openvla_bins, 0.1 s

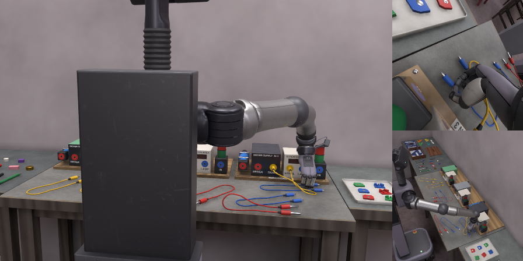R 401 198 1454, 0 82 57, -1 57 -82, 0, tips 15 32 90, 16 45 91, 6 36 59, -9 35 52. Base. Camera 469, 1 -98 -19

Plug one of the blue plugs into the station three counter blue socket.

128 129 128 128 128 128 0 128 125 129 128 129 129 128 128 128 128 128 128 128 128 128
